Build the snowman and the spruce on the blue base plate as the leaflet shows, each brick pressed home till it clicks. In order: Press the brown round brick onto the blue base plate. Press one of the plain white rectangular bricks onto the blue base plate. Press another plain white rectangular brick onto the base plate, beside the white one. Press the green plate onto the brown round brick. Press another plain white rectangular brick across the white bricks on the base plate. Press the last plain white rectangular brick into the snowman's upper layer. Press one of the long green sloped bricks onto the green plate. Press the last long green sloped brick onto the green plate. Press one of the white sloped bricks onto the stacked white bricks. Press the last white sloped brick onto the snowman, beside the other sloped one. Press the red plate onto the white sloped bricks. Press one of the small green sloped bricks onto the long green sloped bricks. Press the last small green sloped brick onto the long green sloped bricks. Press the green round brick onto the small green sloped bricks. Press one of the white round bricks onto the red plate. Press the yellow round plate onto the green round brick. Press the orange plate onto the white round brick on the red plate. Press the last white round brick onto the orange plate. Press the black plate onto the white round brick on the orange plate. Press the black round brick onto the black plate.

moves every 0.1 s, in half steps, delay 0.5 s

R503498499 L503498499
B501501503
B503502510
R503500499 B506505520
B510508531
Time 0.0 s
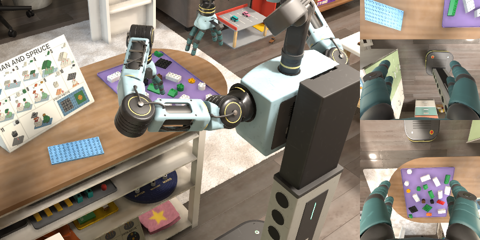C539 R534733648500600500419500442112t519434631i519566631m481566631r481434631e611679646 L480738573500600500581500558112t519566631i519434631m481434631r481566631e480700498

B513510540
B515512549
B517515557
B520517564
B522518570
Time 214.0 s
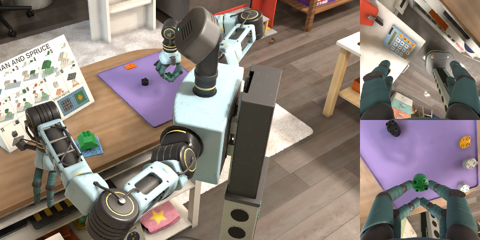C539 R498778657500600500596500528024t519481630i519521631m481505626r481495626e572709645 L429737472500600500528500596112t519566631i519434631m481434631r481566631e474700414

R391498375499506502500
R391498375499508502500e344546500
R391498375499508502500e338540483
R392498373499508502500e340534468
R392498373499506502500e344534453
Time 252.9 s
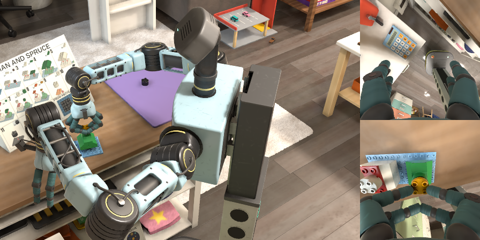C539 R429786579505599490595498532020t518482608i519518609m481506608r481495608e488735629 L428737472500600500528500596112t519566631i519434631m481434631r481566631e475701413

R504500502
hold
hold
R504500502
hold
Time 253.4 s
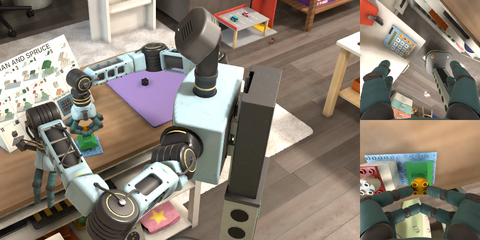C539 R429787579504599491595499532020t518482607i519518607m481506608r481495608e488735629 L429737471500600500528500596112t519566631i519434631m481434631r481566631e475701413

hold
Rt500503499i500496498m500497498r500503498
Rt500500499i500500499m500501500r500501500
Rt500498500i500502500m500502500r500498500
Rt500496500i500505500m500504500r500496500
Rt500494502i500506502m500511500r500488500
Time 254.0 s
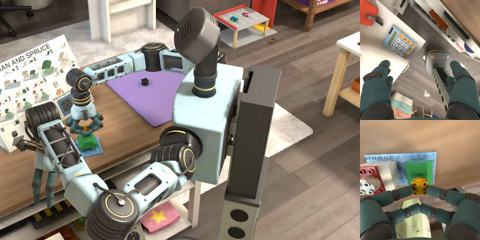C539 R429787579505599490595498532020t518482608i519518608m481506608r481495608e488735629 L428738472500600500528500596112t519566631i519434631m481434631r481566631e475701413

Rt500494502i500504501m500513500r500486500
Rt500497502i500500501
Rt500502500m500506500
R502498501r500497500
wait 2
R502470501t500501500
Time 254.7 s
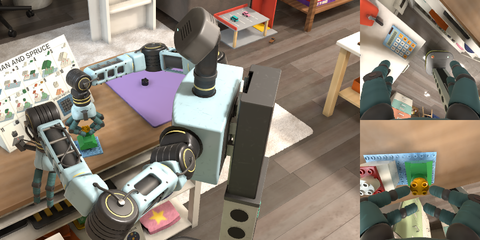C539 R429787579505599490595498532031t518475609i519523609m481517609r481483609e489735629 L428738472500600500528500596112t519566631i519434631m481434631r481566631e475701413

R502440501
R502414501
R504410502
R502432501
R502460501
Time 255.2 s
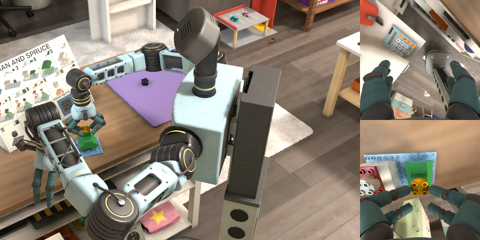C539 R429785579505599490595498532027t518478609i519522609m481521609r481479609e488735629 L428738472500600500528500596112t519566631i519434631m481434631r481566631e475701413

hold
hold
hold
hold
hold
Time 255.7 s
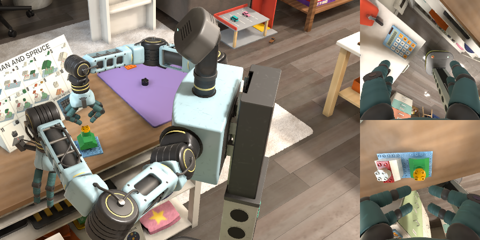C539 R429772579505599490595498532027t518479609i519522609m481521609r481479609e487729629 L428738472500600500528500596112t519566631i519434631m481434631r481566631e475701413

B498498506
B493494516
B488488528
B484484539
B480480549
B477476558
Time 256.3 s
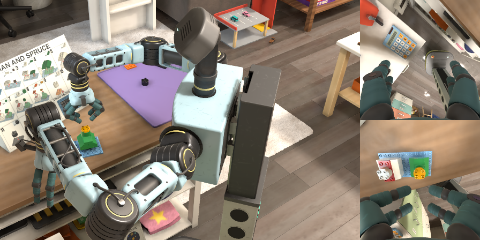C539 R429772578505599490595498533027t518479609i519522609m481521609r481479609e487729629 L429738471500600500527500596112t519566631i519434631m481434631r481566631e476701413

B474472566
B472470572
B470468576
B469467579
B469466580
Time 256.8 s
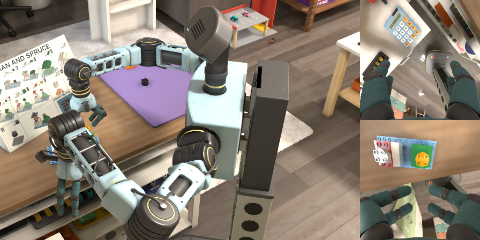C539 R433772565507599491587498549027t518479609i519522609m481521609r481479609e482729627 L453738460500600500509500600112t519566631i519434631m481434631r481566631e505701411

B470467578
B471469575
B472471570
B475473564
B478477556
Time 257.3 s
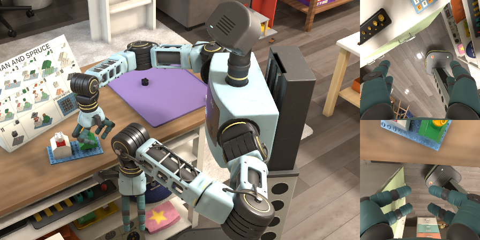C539 R444772549509599493572498570027t518479609i519522609m481521609r481479609e475729620 L490737452500600500484500599112t519566631i519434631m481434631r481566631e557701420

B481481547
B485485537
B490489526
B494495514
hold
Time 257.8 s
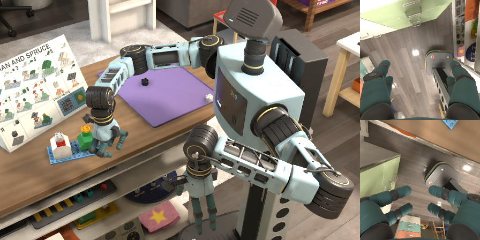C539 R459772536511599496551498586027t518479609i519522609m481521609r481479609e470729612 L529737454500600500458500591112t519566631i519434631m481434631r481566631e599701439

hold
hold
hold
hold
R501484535500510500500t500497501i500503501m500503501r500497501
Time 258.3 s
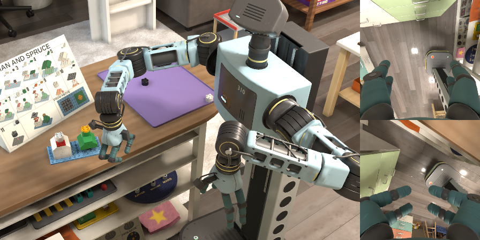C539 R463772533511599496545498589027t518479609i519522609m481521609r481479609e469729609 L538737456500600500452500588112t519566631i519434631m481434631r481566631e612701447

R498472568499520502500
R495466611501534503500
R493468642501542503500r500498500
R494476662502548501500t500499500i500501500m500501500
R493484668502552501500
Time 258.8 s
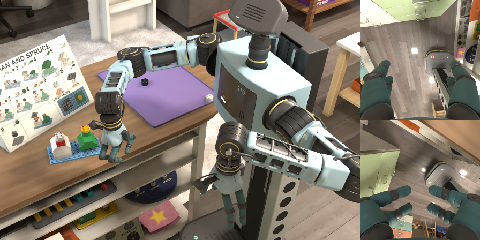C539 R463772533511599496546498589027t518478609i519522609m481522609r481478609e469729610 L538738456500600500452500588112t519566631i519434631m481434631r481566631e612701447

R494492671503552499500
R494496671504554500500
R496498672504552500500
R494500671504554500500
R494500671504552500500
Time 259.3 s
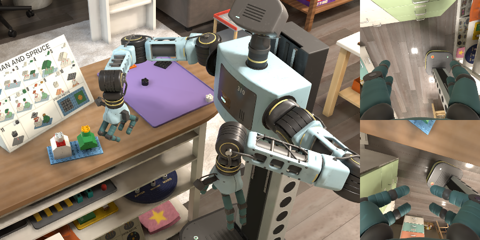C539 R461766562507600493570500571033t518475610i519525610m481524610r481475610e472727636 L538737456500600500452500588112t519566631i519434631m481434631r481566631e612701447

R494500673504554500500
R494498673504554500500
R496498672504554500500
R494498671504552500500e622448555
R495498669506552500500e613458540
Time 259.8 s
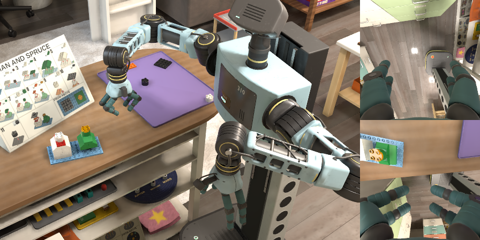C539 R460766591504600492589500545033t518475610i519525610m481525610r481475610e489721665 L538737456500600500452500588112t519566631i519434631m481434631r481566631e612701447

R495498669506552502500e605466528
R495500669506552500500e593474521
R494500671504554502500
R494500671504554500500
R494500671504554500500
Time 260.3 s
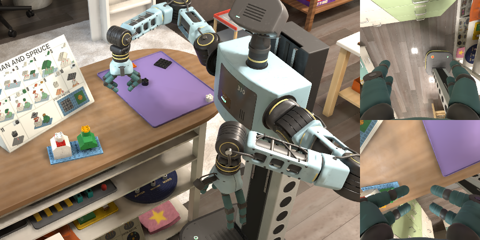C539 R458766628502600494600499508033t518475610i519525610m481525610r481475610e514709679 L538737456500600500452500588112t519566631i519434631m481434631r481566631e612701447

R495498669504552500500
R495498669504552500500e522496500
R494500671504552500500e506502500
R493502668505552498500e489506500
R493510668507552499500e477506499
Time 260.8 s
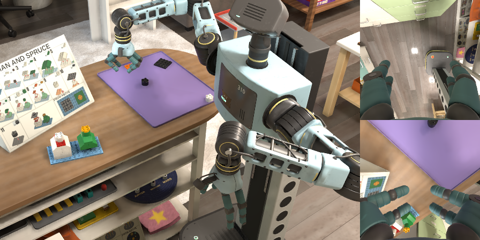C539 R456766660500600495596499472033t518475610i519525610m481525610r481475610e529705682 L538737456500600500452500588112t519566631i519434631m481434631r481566631e612700447

R494532662507550499500e464512498
R494556651506548500500e453522498
R495586637504544500500e441534495
R497606618504538500500e431544493
R496616594504530500500
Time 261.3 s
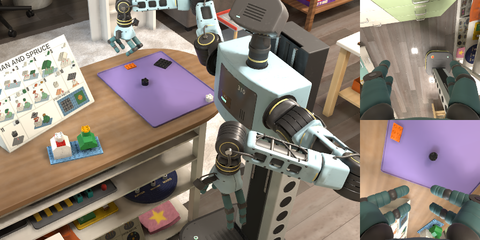C539 R455767690500600496583498444033t518475610i519525610m481525610r481475610e531704682 L538737456500600500452500588112t519566631i519434631m481434631r481566631e612700447

R497610570506522500500
R498590547506514500500
R499568530506508500500
R498544514
R500526506
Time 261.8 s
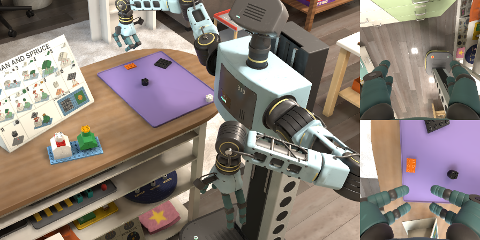C539 R454783716500600497563498423033t518475610i519525610m481525610r481475609e519711681 L538737457500600500452500588112t519566631i519434631m481434631r481566631e612701447

hold
hold
R501502498
hold
hold
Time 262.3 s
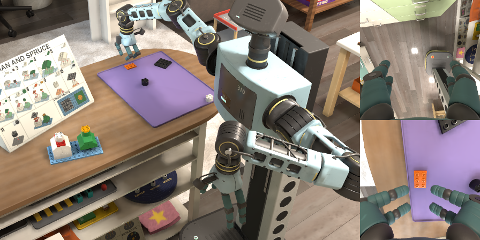C539 R453796722500600499558499418033t518475610i519525610m481525610r481475609e511716679 L538737457500600500452500588112t519566631i519434631m481434631r481566631e612701447

hold
hold
hold
R503496497
R504496495
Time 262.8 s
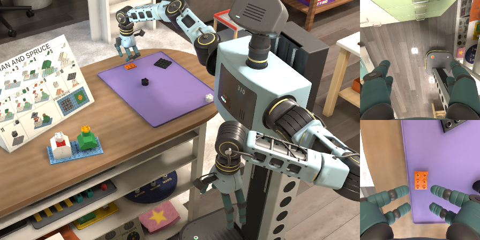C539 R453797722500600500558500419033t518475610i519525610m481525610r481475609e511716679 L538737457500600500452500588112t519566631i519434631m481434631r481566631e612700447

hold
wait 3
R511496500500502500500
R519492501
R521492507
R516494509500502500500
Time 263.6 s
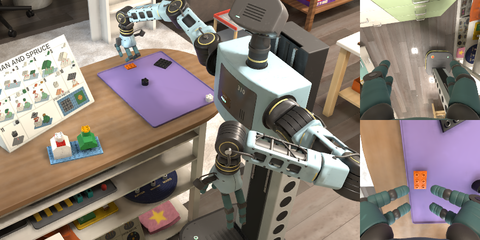C539 R453797722500600500558500419033t518475610i519525610m481525610r481475609e511716679 L538737457500600500452500588112t519566631i519434631m481434631r481566631e612700447

R510498508
R504502506
hold
R502502501
hold
hold
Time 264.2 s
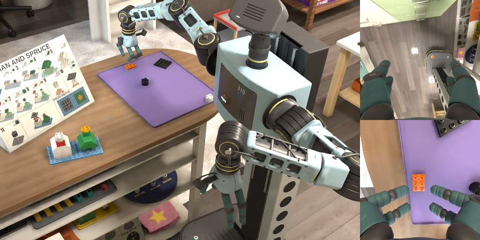C539 R456796723500600500557500418033t518475610i519525610m481525610r481475609e514715680 L538737457500600500452500588112t519566631i519434631m481434631r481566631e612700447

hold
R500522500t500504499i500496499m500495499r500505499
R500546500
R500560500t500505500i500496500r500505500
R502558501t500502499i500497499m500497499r500503499
R502542501t500505497i500491496m500492496r500508496
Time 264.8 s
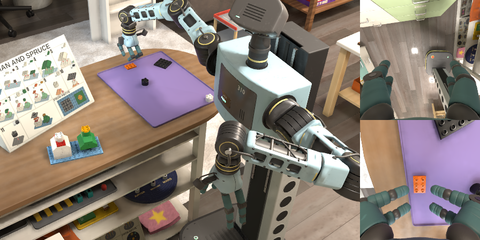C539 R456797723500600500557500418033t518475610i519525610m481525610r481475609e513715679 L538737457500600500452500588112t519566631i519434631m481434631r481566631e612700447

R502526501t500501500i500499500m500499500r500501500
R502512501t500500501m500501501r500499501
hold
hold
hold
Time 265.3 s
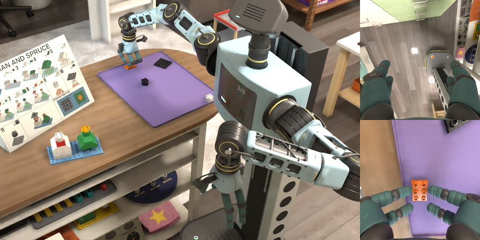C539 R456807723500600500557499418022t518481608i519519608m481518608r481481608e508719677 L538737457500600500452500588112t519566631i519434631m481434631r481566631e612700447

hold
Rt500505500i500495500m500495500r500505500
hold
Rt500505500i500495500r500505500
Rt500501500i500499500m500500501r500501500
Rt500502498i500497497m500498498r500502498
R503502499t500502498i500496497m500496497r500504497
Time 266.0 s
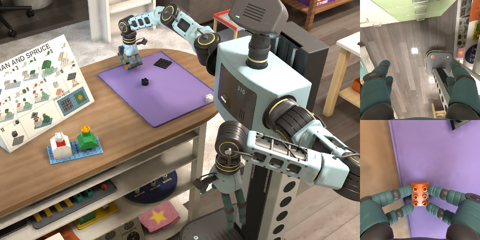C539 R456808723500600500557500418022t518481609i519519609m481519609r481481609e506720677 L538737457500600500452500588112t519566631i519434631m481434631r481566631e612700447

R503500499t500504498i500494497m500494497r500505497
R503494499m500494497r500506497
R503488499i500493497m500493497r500507497
R503480499t500505497i500493496m500493496r500507496
R503462499i500492495m500492495r500508495
R503438499
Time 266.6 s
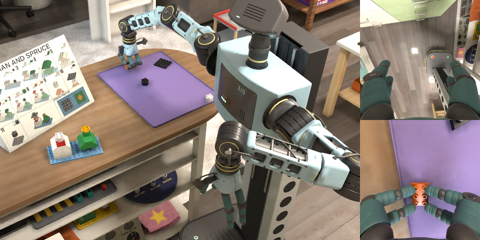C539 R456808723500600500557500418014t518485608i519516608m481515609r481485608e507720677 L538737457500600500452500588112t519566631i519434631m481434631r481566631e612700447

R501418492
R500404478499496502500e554466520
R497394455500490500500e561464519
R492388425500482500500
R486392399500474500500
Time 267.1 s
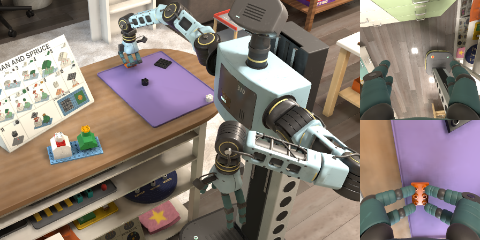C539 R456802723500600500557500418014t518485609i519515609m481515609r481485609e510718678 L538737457500600500452500588112t519566631i519434631m481434631r481566631e612700447

R482406376500468500500
R478428359500464500500
R475454347498462499500
R471476341498462499500e496496498
R468490335498460499500e477508497
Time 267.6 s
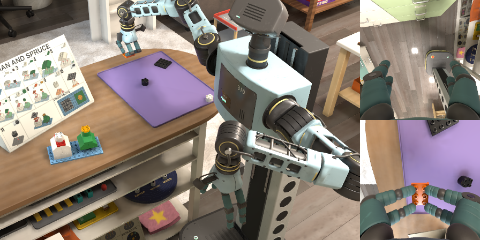C539 R454784714500600500563500422014t518485609i519515609m481515609r481485609e521710682 L538737457500600500452500588112t519566631i519434631m481434631r481566631e612700447

R467496335498460499500
R464498336498460499500
R460498336496460500500
R457500337496460500500
R456500339497460501500
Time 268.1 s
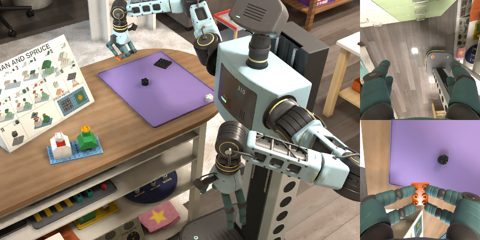C539 R449775685500600501580501440014t518485609i519516609m481515609r481485609e524706682 L538737456500600500452500588112t519566631i519434631m481434631r481566631e612700447

R454500340498460499500
R451498341498460499500
R448498342498460499500
R445498345499460502500
R442498346499460502500
